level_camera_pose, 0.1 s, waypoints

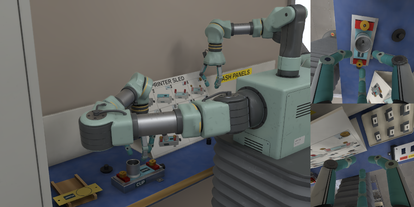R 256 451 1600, 0 100 0, 99 0 -16, 35, tips 0 -25 146, 22 12 147, -22 13 147. L -54 571 1160, 0 100 0, -98 0 22, 56, tips 0 36 146, 31 -18 146, -31 -18 146. Base. Camera 672, 0 32 95, 100 1 0
R564613650500600500599500484035t500500500i500500500m500500500 L486643540500600500402500522056t500500500i500500500m500500500 B500500500

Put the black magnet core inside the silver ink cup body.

Rt500501500m501500499 L501643555500600500404500528056
